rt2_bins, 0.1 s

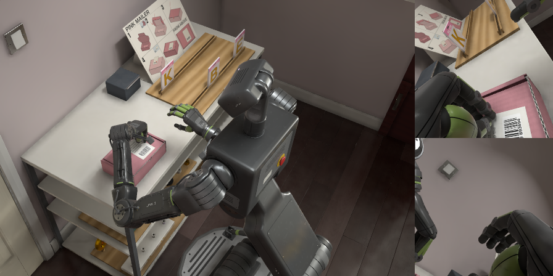R 407 -97 939, 91 4 -42, 42 6 91, 45, tips 15 17 124, 21 76 125, 4 77 125, -13 77 122, -28 79 109. L 494 1 842, 5 -14 -99, -32 94 -15, 0, tips 14 -45 122, 22 -51 126, 4 -49 124, -13 -51 122, -27 -53 109. Base. Camera -375 861 2221, 36 -56 -75, -82 -58 4

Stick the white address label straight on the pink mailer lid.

0 128 128 128 128 128 128 136 128 128 128 128 128 128 128 128 128 128 128 128 128 128 128 131 128 133 128 128 128 255 128 128 128 128 128 128 127 128 128 128 128 128 128 128 128 128 128 128
